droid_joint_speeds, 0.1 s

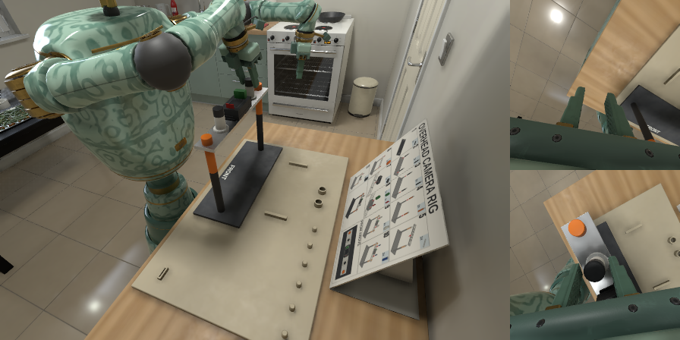R joints 106 -3 -83 97 -113 92 -2, 343 155 329, 7 32 -94, 97 -25 -1, 40. L joints 104 74 -96 95 137 -120 81, 423 452 255, -9 -2 -100, 32 -95 0, 31. Torso joints 400. Base. Camera 677 -558 632, -33 69 -64, 92 38 -5

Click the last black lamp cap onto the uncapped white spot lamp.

[0.15, 0.04, 0.12, 0.01, 0.08, 0.08, -0.04, 0.64, 0.01, 0.01, 0.00, 0.02, 0.00, 0.00, 0.01, 0.72, 0.000, 0.000, 0.000, 0.00]
